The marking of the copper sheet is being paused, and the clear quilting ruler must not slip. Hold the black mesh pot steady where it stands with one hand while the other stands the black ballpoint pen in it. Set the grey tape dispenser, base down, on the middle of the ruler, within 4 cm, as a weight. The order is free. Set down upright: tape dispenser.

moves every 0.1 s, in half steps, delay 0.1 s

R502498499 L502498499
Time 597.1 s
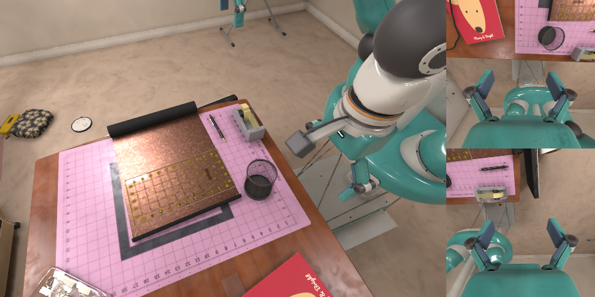C555 R506580420500600500464500593096e576532434 L544586299500600500465500593096e615532302

R503502497498496501500
R506512492496488501500
R508522487493480504500 L501496502
R511530482489472506500
R512534479487466506500
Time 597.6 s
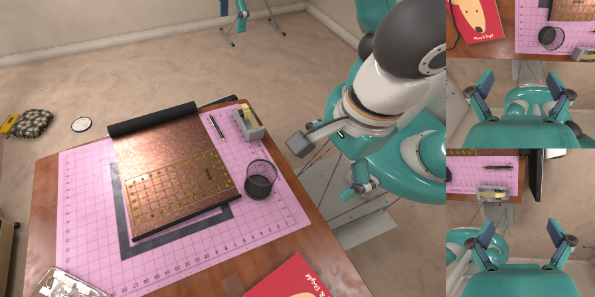C555 R508585417498600495451504587096e579531435 L544586299500600500465500593096e615532303

R512538477487466506500
R511538475487466504500
R514538477487464504500
R514538477485464507500
R514536477485466507500
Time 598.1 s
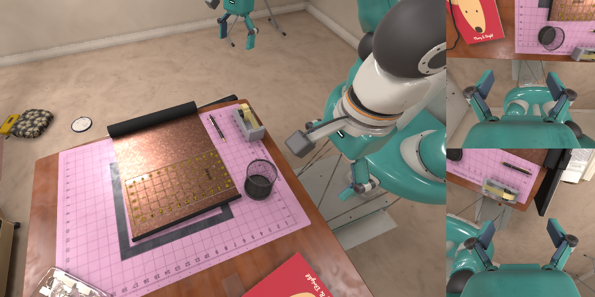C555 R510596411497598483427510568096e581530437 L544586299500600500465500593096e615532303

R514536477487466506500
R512538477487466506500
R512538477487466506500
R514536477487466506500
R514536477487466506500
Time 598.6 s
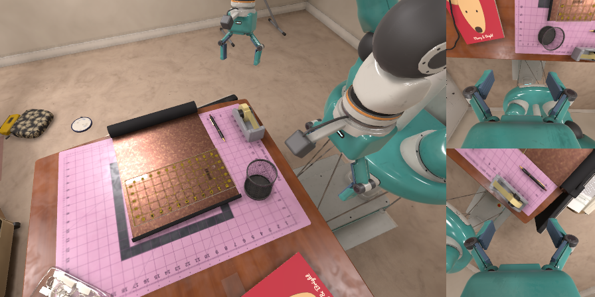C555 R514607405499595470409512539096e581530439 L544586299500600500465500593096e615532303

R514538477487464504500
R514540477487464504500
R512538477487466506500
R514538479487466506500
R514538479485466507500
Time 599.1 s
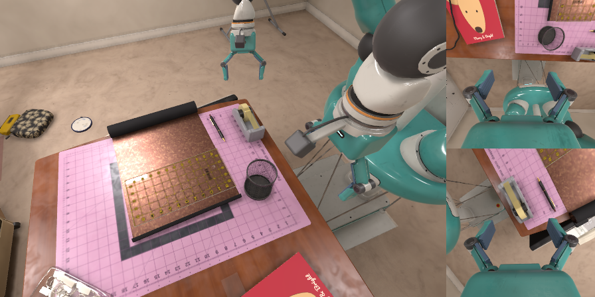C555 R517618398506591460401509506096e577533439 L544586299500600500465500593096e615532303

R512538479485464507500
R510538480487464506500
R509536482489468506500
R508532485489474506500
R507526489490478503500
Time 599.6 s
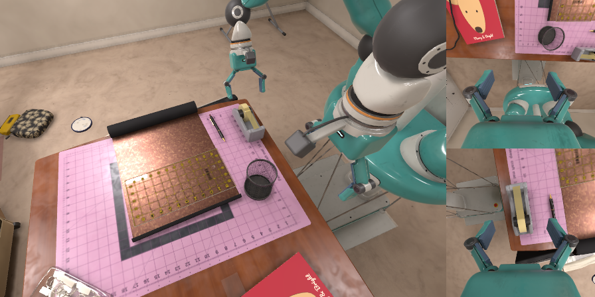C555 R520629393516586452404503474096e569538438 L544586299500600500465500593096e615532303

R504518494494484502500
R503510497496490501500
R502502499
hold
hold
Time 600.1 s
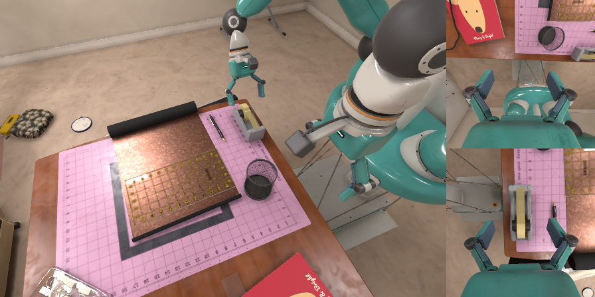C555 R520633391520584450407500463096e565542437 L544586299500600500465500593096e615532303

hold
hold
hold
R503494501
hold
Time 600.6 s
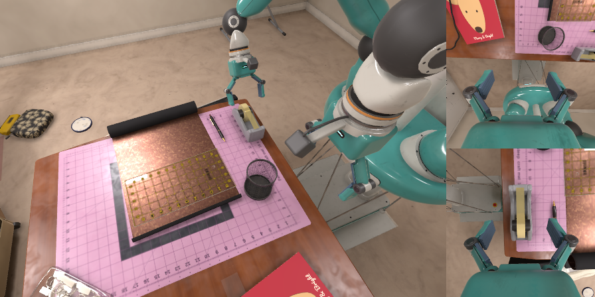C555 R520633392520584450407500464096e565542437 L544586299500600500465500593096e615532303

hold
hold
R501514497
R504534492500502500500
R506552487
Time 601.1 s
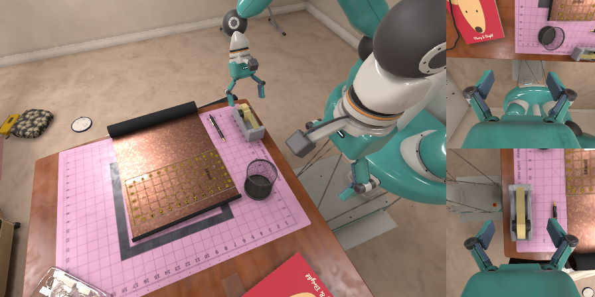C555 R521636391520584450407500464096e564543437 L544586299500600500465500593096e615532303

R506558486501502502500
R506556487
R506548487
R505534490
R504522494
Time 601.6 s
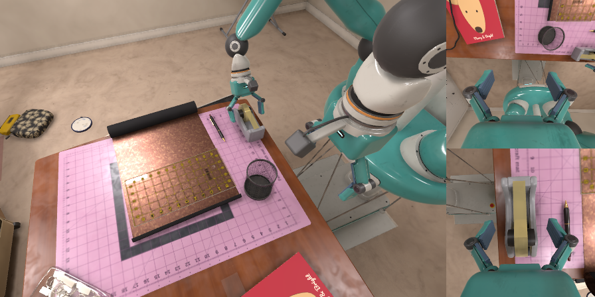C555 R522650387519585450406500465096e559548436 L544586299500600500465500593096e615532303

R503510497
hold
R500496500
R500496500500500500460
R500496500500500500460
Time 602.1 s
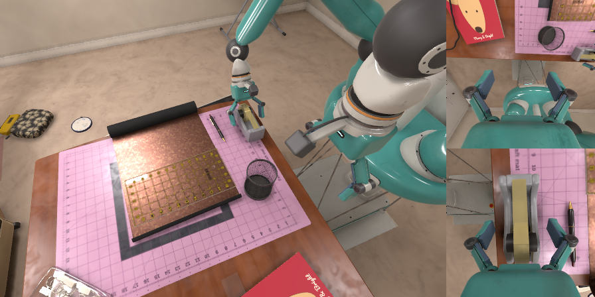C555 R522652387519585450406500465096e557550435 L544586299500600500465500593096e615532303

R501498502500500500460
hold
R500496500500500500460
R502496499500500500460
R502498499500500500460
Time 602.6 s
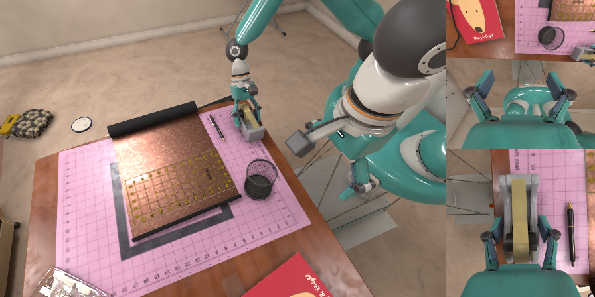C555 R522652387519585450406500465059e557550435 L544586299500600500465500593096e615532303

R503498501500500500490
R503498501500500500490
R503498501500500500490
hold
hold
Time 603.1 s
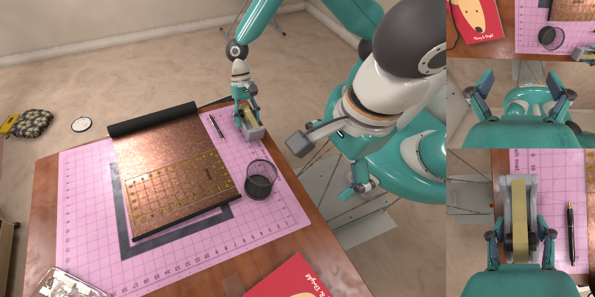C555 R522652387519585450406500465058e557550435 L544586299500600500465500593096e615532303

hold
hold
hold
hold
hold
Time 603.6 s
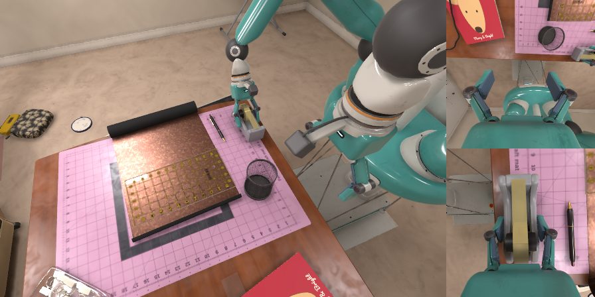C555 R522652387519585450406500465058e557550435 L544586299500600500465500593096e615532303

R502484499
R499466498500502500500
R490442489500506500500
R477426476500512500500
R456438455500522500500
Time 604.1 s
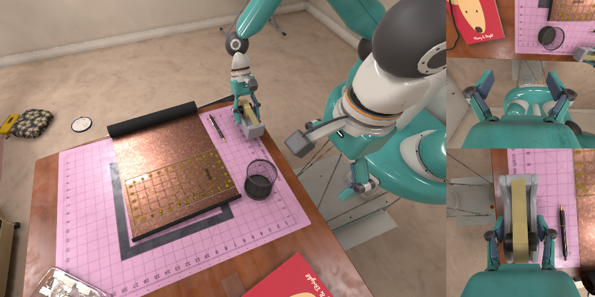C555 R520642384516585450405500469058e561545434 L544586299500600500465500593096e615532303

R439462436498532501500 L502498499
R431482423498536501500
R429488424500536500500
R429492424500534500500
R429496424499536503500
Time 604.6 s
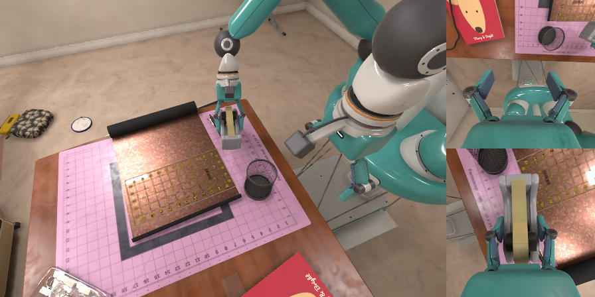C555 R502638364501585448400501500058e556550422 L544586299500600500465500593096e615532302

R429496424499536503500
R429496424499536503500
R429496424499536503500
R429496424499536503500
R430498426499536503500
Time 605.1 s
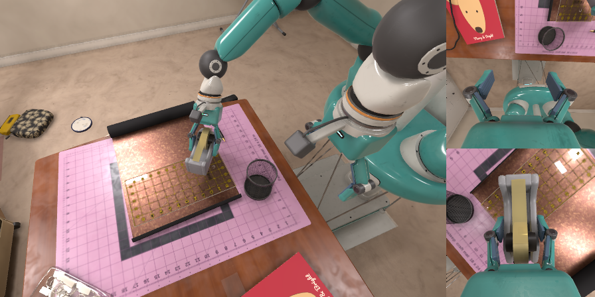C555 R482639343483585450406501533058e550561406 L543586299500600500465500593096e616532302

R432502427499534503500
R442510437499532503500
R453516452499526503500
R472522473499520503500
R489522491499514503500
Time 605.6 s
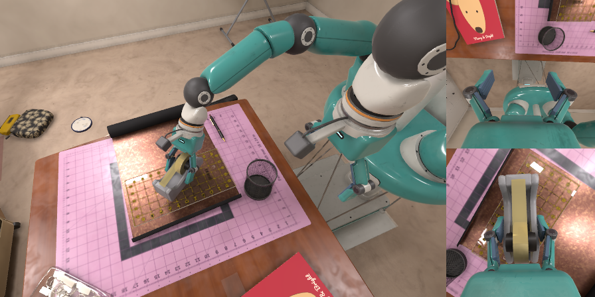C555 R469643329471585456417500556058e546577392 L543586299500600500465500593096e616532302

R498510501
R501498504500502500500
hold
hold
R503504501
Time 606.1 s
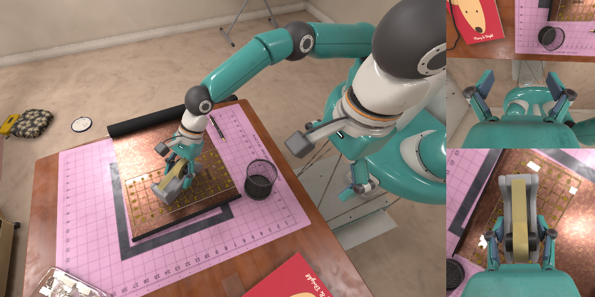C555 R468647328469585457420501560058e546580390 L543586299500600500465500593096e615532302

R503514501
R503518501
R500514500500500500524
R503506501
R503498501
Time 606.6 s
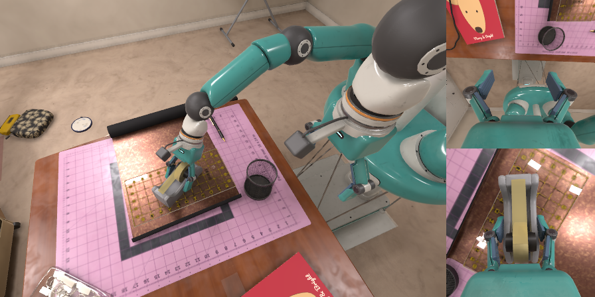C555 R468651328469585458420500560058e546583389 L544586299500600500465500593096e615532302

R503500501500500500500
hold
hold
hold
hold
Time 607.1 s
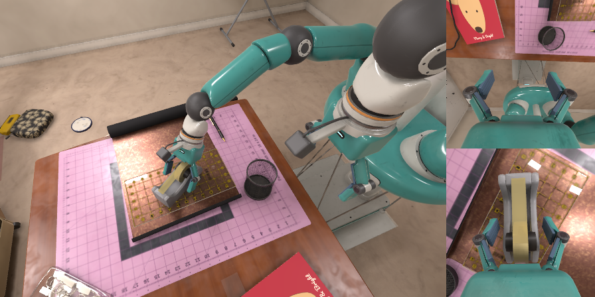C555 R468651328469585458420500560082e546583389 L544586299500600500465500593096e615532302

R503482503 L498506501505496496500
R504466505 L496516501510490493500
R507450508 L492528502517484488500
R511442513 L491534505521482487500
R514438529500492500500 L490538503522480484500
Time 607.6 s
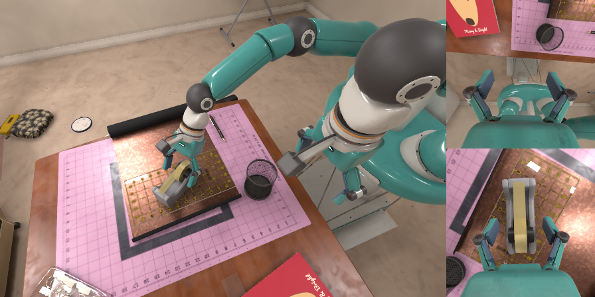C555 R469644330469585457420500560082e546578391 L542591300506599510456494590096e611536301

R519446544502484499460 L490538503524478484500
R518458555504478499460 L489540506526478483500
R519472559506474498460 L489540504524478484500
R518482562504474501465 L489540504524478484500
R520488561504474501500 L489538504524478484500
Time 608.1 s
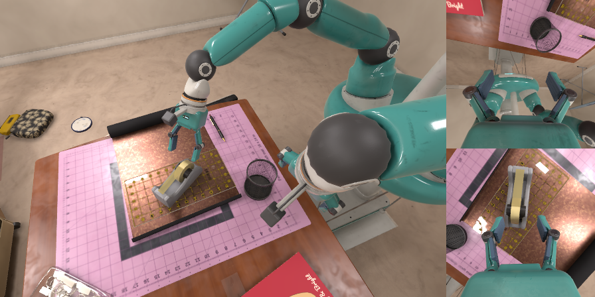C555 R473633343477586455410499544057e548565401 L539603301517592534437483576096e600547296

R520492563506472498500 L489538504524480484500
R518494563506472498500 L489538504525480486500
R518496562504472499500 L487538504525478486500
R520498561504474499500 L489538504524478484500
R520498563506474498500 L489538504524478484500
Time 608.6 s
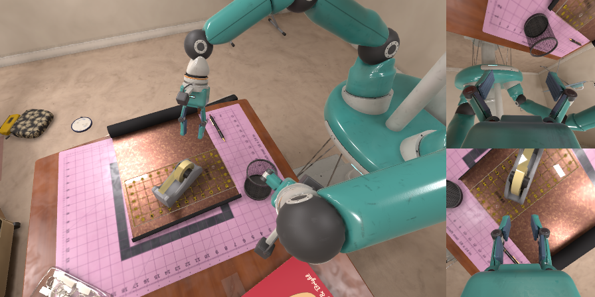C555 R478632360488588454402498520040e549560412 L535614302521578559421478557096e592562290

R518498563506472498500 L489538504524478484500
R518496563504472501500 L487538504524478484500
R518498563504474501500 L487538506524478484500
R518498562506474498500 L487538506524478484500
R520500561506472498500 L487538506524478484500
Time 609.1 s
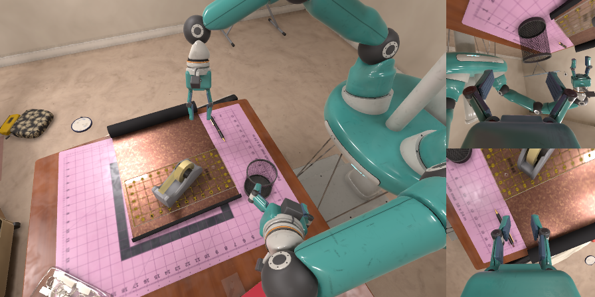C555 R483632377500590456400498495040e550559421 L532625303517559579408482534096e587579285

R518502563506472500500 L487538506524478484500
R520502563506474500500 L488536508525478486500
R518504557504476499500 L487536513525478486500
R516510549504476499500 L488534516524480484500
R514518536504480499500 L492524520520482485500
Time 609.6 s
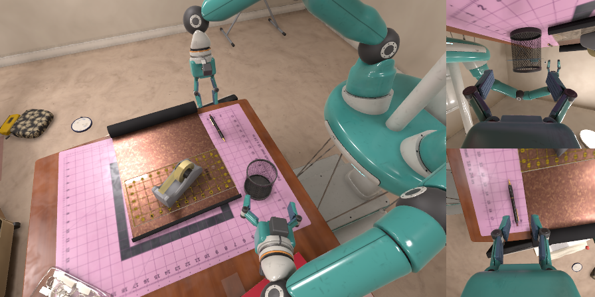C555 R488633393511592462405499470040e550559428 L528636305507537593401491511096e586595282

R511522520504484499500 L495514523517484488500
R507520508502488499500 L499506521514488491500
R504516501502492499500 L501502516509490495500
R503510497 L501498508
R501500497501498502500
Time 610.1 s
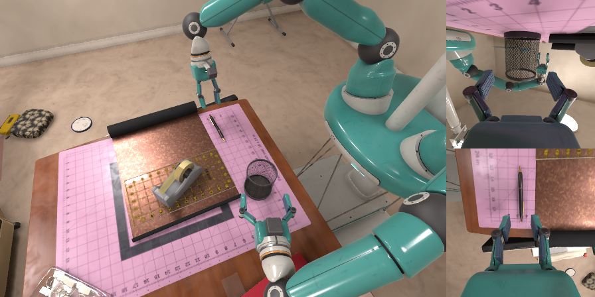C555 R490639397516593466409501459040e548563428 L527640310499524597400500498096e588595280

L503496501500500500500
R501496502500500500500
hold
hold
hold
hold
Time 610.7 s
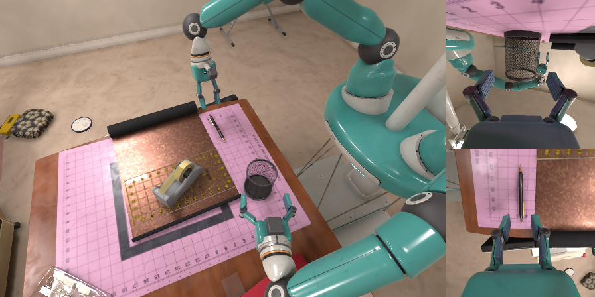C555 R490639397516593466409500458040e548563428 L527640310498524597400500498096e588595280

L501496502
L501494502
hold
hold
hold
R504516499 L502504520
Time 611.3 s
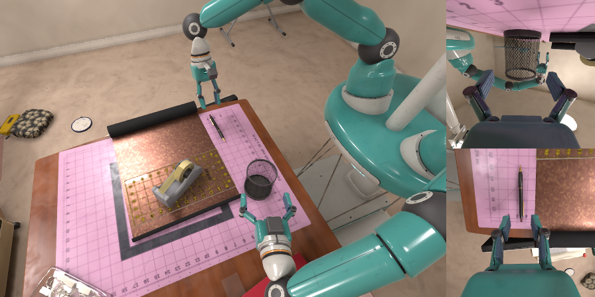C555 R490639397516593466409500458040e548563428 L527639311499524597400500498096e588595280

R505538496 L501510544
R504552494 L498512559
R504552492 L499512561
R504542492 L501508548
R505528496 L502504533
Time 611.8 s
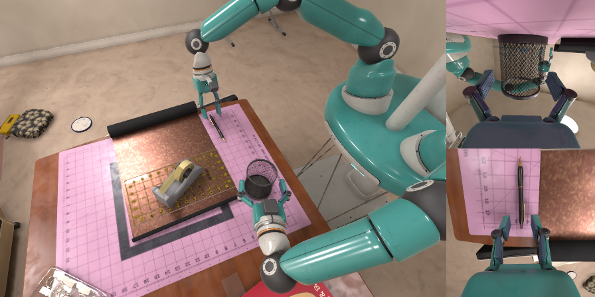C555 R491651395516593466409501458040e546567428 L526643323499524597400500499096e586590283

R504510499 L501502516
R502500499
hold
R502498499500500500466 L502496499500500500479
hold
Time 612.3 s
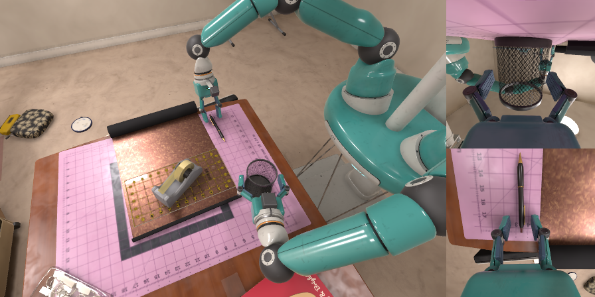C555 R491654395516593466409500458040e545568428 L526643326499524597400500499096e586589284

hold
hold
hold
hold
hold
